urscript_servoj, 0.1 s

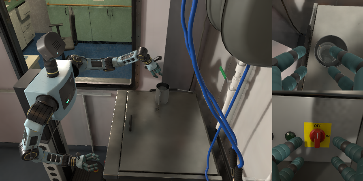R joints -29 13 -36 65 -144 -65 -119, 276 -144 806, 100 8 0, 8 -100 5, 45, tips 19 -31 131, 19 31 131, -19 31 131, -19 -31 131. L joints 55 43 -26 88 33 -95 114, 630 392 1193, 54 24 -81, 23 -96 -13, 35, tips 19 25 131, 19 -26 131, -19 -25 131, -19 25 131. Torso joints 830. Camera 616 -921 2067, -9 78 -62, 99 12 1
servoj([-0.5095, 0.2230, -0.6273, 1.1397, -2.5132, -1.1362, -2.0693]) # right
rq_move(152) # right
set_thumb([0.019, -0.031, 0.131]) # right
set_index([0.019, 0.031, 0.131]) # right
set_middle([-0.019, 0.031, 0.131]) # right
set_ring([-0.019, -0.031, 0.131]) # right
servoj([0.9587, 0.7448, -0.4622, 1.5431, 0.5820, -1.6655, 1.9876]) # left
rq_move(176) # left
set_thumb([0.019, 0.025, 0.131]) # left
set_index([0.019, -0.026, 0.131]) # left
set_middle([-0.019, -0.025, 0.131]) # left
set_ring([-0.019, 0.025, 0.131]) # left
set_torso([0.830])

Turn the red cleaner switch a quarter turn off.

servoj([-0.5141, 0.2230, -0.6295, 1.1350, -2.5150, -1.1467, -2.0676]) # right
rq_move(151) # right
set_thumb([0.019, -0.032, 0.131]) # right
servoj([0.9592, 0.7442, -0.4626, 1.5417, 0.5816, -1.6649, 1.9872]) # left
set_ring([-0.019, 0.026, 0.131]) # left
